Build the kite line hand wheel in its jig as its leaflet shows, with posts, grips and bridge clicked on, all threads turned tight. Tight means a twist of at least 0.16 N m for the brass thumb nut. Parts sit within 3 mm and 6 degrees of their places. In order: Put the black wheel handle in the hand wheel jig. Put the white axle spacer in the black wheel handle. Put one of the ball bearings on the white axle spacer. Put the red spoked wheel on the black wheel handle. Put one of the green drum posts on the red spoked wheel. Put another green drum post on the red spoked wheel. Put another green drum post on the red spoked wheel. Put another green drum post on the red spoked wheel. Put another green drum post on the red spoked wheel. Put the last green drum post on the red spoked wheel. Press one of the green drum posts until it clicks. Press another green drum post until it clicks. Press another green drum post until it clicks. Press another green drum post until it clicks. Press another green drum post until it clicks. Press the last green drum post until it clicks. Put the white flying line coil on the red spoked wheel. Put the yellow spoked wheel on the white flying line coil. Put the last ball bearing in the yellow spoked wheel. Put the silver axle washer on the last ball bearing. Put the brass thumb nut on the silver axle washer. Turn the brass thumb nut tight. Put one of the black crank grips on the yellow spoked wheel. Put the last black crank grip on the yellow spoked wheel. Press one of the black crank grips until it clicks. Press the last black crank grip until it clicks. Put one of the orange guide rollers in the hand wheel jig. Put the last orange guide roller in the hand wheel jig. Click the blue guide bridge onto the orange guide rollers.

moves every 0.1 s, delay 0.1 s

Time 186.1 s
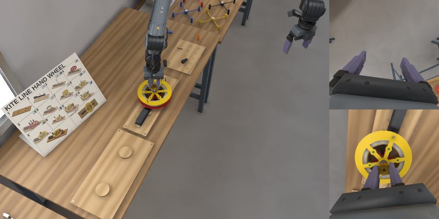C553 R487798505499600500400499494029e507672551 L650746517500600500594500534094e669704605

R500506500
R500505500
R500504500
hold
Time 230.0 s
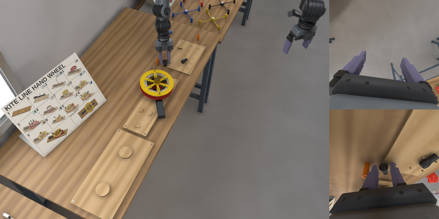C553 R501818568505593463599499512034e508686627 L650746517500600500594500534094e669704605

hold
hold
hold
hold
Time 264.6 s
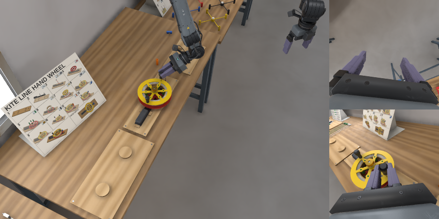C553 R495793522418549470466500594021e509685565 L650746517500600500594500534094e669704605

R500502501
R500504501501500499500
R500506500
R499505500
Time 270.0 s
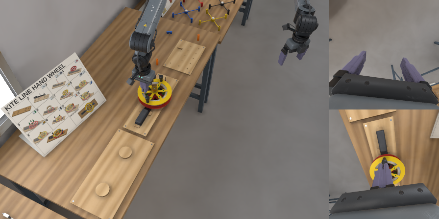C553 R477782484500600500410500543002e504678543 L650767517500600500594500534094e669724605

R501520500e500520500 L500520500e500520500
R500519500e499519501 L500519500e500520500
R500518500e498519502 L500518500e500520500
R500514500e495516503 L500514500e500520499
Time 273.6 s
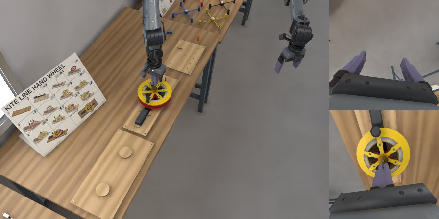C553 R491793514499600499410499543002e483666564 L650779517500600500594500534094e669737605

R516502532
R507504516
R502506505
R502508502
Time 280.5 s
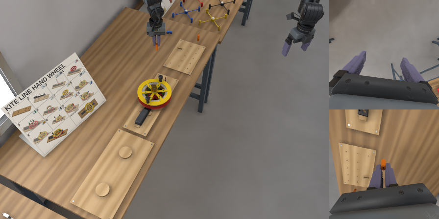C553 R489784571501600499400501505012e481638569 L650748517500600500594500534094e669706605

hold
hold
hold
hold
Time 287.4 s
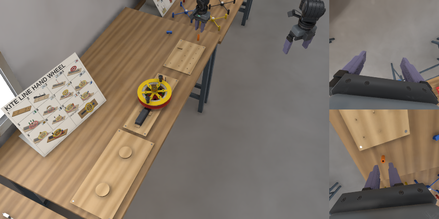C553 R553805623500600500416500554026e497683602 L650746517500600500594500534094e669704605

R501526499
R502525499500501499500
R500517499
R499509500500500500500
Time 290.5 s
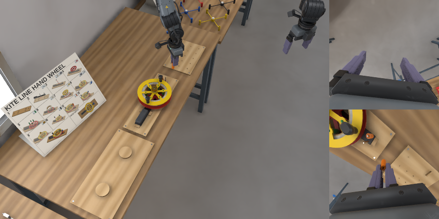C553 R510796539500600499467501594012e488662573 L650746517500600500594500534094e669704605

R482495464500508500500
R490498480500505500500
R497501494
R500502500
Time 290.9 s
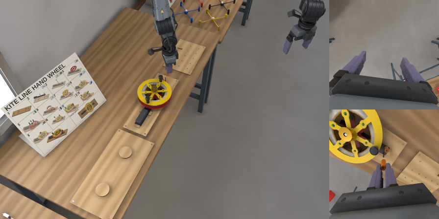C553 R505794529500600499475501597012e490664571 L650746517500600500594500534094e669704605

hold
hold
hold
R495502500
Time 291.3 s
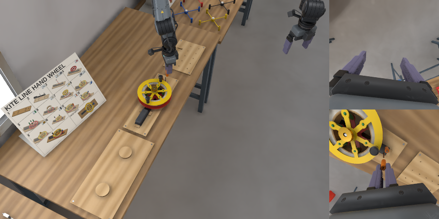C553 R505795529500600499475501597012e490664571 L650746517500600500594500534094e669704605

R492504500501500500500
R494504500
R498504500
R500505500
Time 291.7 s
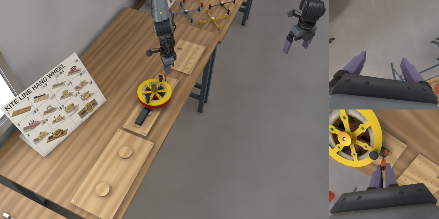C553 R503796529500600500475500597012e490666571 L650746517500600500594500534094e669704605

R500507499
R500514499
R500522501
R501526501
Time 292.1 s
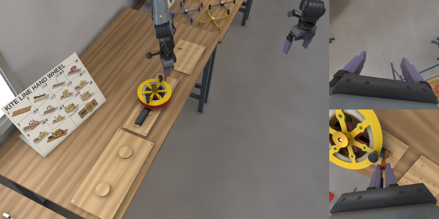C553 R503803529500600500475500597012e494671571 L650746517500600500594500534094e669704605

R501524500
R500516500
R500508500
R499503500
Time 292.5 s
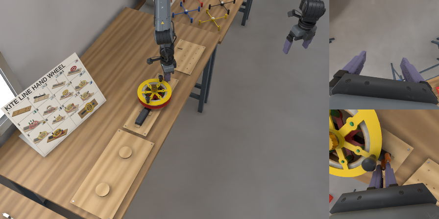C553 R503810529500600500475500597012e499678570 L650746517500600500594500534094e669704605

hold
hold
R500500500500500500510
hold
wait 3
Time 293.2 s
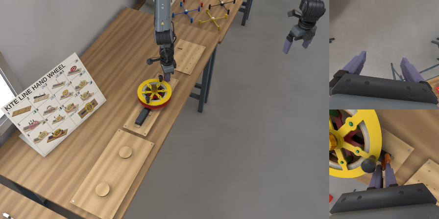C553 R503810529500600500475500597021e499678570 L650746517500600500594500534094e669704605

hold
R500491500
R500473500
R499466511500496500500
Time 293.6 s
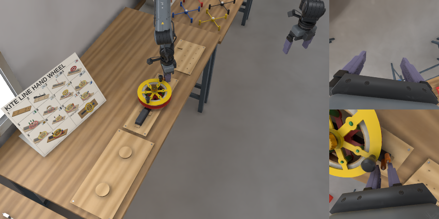C553 R504807529500600500475500597022e495673571 L650746517500600500594500534094e669704605

R500473532500489500500
R503487550500485499525
R503499557500483499500
R503506557500481500500
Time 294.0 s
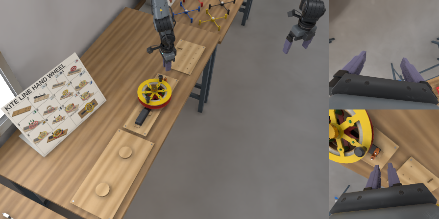C553 R504798544500600500459500591022e486660575 L650746517500600500594500534094e669704605

R503509558500481500500
R502509558500481500500
R502508559500481500500
R502507558500481500500
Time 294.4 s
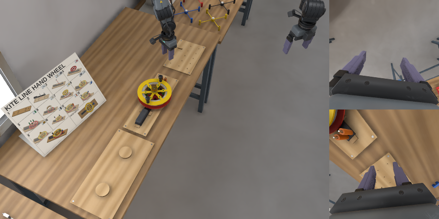C553 R505801570500600500434500575047e484659581 L650746517500600500594500534094e669704605

R502508558500481500500
R502508558500482500500
R503508558500482500500
R503508557500481500500
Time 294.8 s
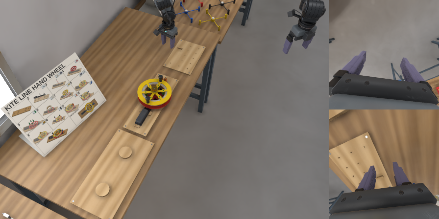C553 R506804595500600500415500553047e484662589 L650746517500600500594500534094e669704605

R502508557500481500500
R502508558500482500500
R502508558500482500500
R502507554500483500500
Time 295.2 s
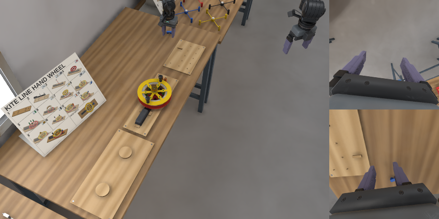C553 R507808621500600501404500527047e487669600 L650746517500600500594500534094e669704605

R502506545499485500500
R501505530500489501500
R501504513
R500502501
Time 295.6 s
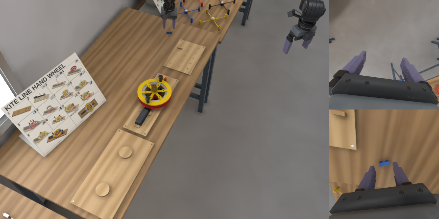C553 R507811638500600500400500508047e491674607 L650746517500600500594500534094e669704605

hold
hold
R500500500
hold
R500508500
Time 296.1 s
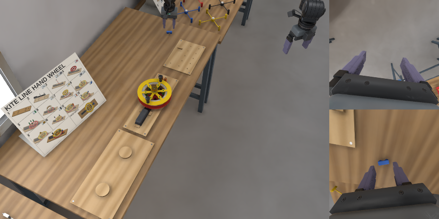C553 R507811638499600500400499508047e491674607 L650746517500600500594500534094e669704605

R501520500499500499500
R503525500
R501521501
R500514499
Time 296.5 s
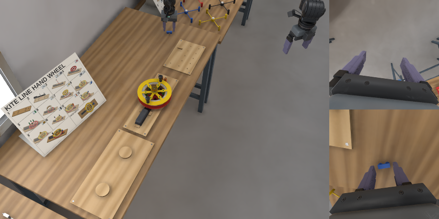C553 R508819638501600500400501508047e497681611 L650746517500600500594500534094e669704605

hold
hold
R499500500500500500460
R499500500500500500460
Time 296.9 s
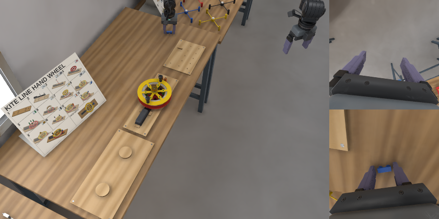C553 R508821638500600499400501508047e498682611 L650746517500600500594500534094e669704605

R500500500500500500460
hold
R500500501500500500460
R500500501500500500490
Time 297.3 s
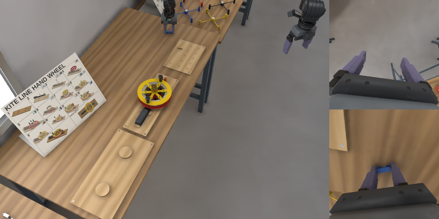C553 R508822638501600499400501508034e498682611 L650746517500600500594500534094e669704605

R500500500500500500490
R500500500500500500490
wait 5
R500486492500501500500
R499474481500502500500
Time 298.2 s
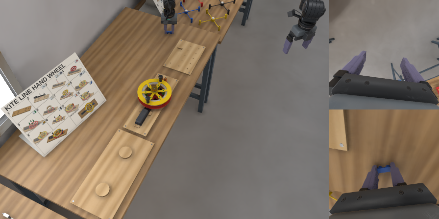C553 R508819637501600500400501509034e496680610 L650746517500600500594500534094e669704605

R495477462500503500500
R496487447500505500500
R497491438500506500500
R495492438500506500500
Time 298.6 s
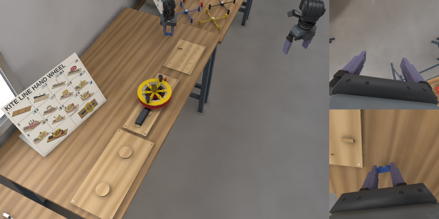C553 R506812616500600499401500515034e488670597 L650746517500600500594500534094e669704605

R494492439500506499500
R495492439500506499500
R495492438500506500500
R496492439500506500500
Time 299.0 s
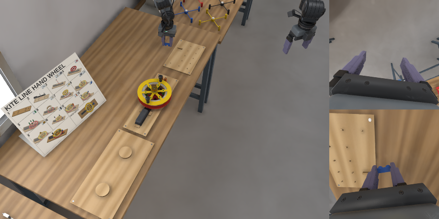C553 R504808589500600499403501524034e486664586 L650746517500600500594500534094e669704605

R496492439500506500500
R495492439500506500500
R495492439500506500500
R495493439500505500500
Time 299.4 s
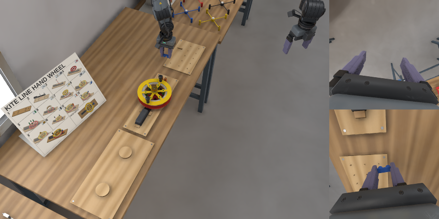C553 R502805562500600499406501533034e486662577 L650746517500600500594500534094e669704605

R495492439500505500500
R495492441500506500500
R496493448500505500500
R498495459500504500500
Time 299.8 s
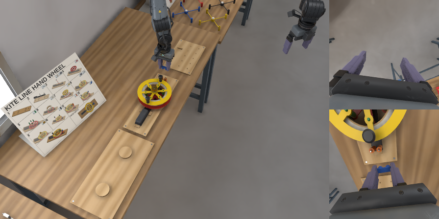C553 R500801536501600499409501541034e490665570 L650746517500600500594500534094e669704605

R499498477
R499502493
hold
hold
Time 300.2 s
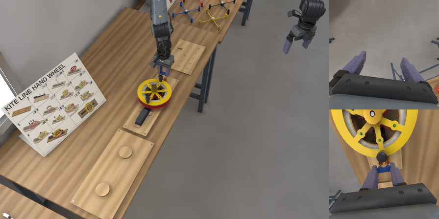C553 R499801530501600499409501542034e492667569 L650746517500600500594500534094e669704605

hold
R498502498501501500500
R498505496
R499506496
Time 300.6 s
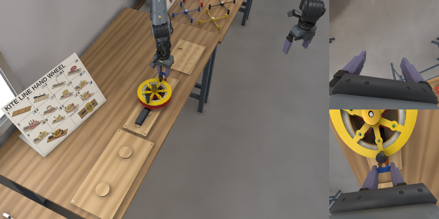C553 R499802529501600500410501543034e493668568 L650746517500600500594500534094e669704605

R500506499500500501500
R500506500
R500505500
R501506502
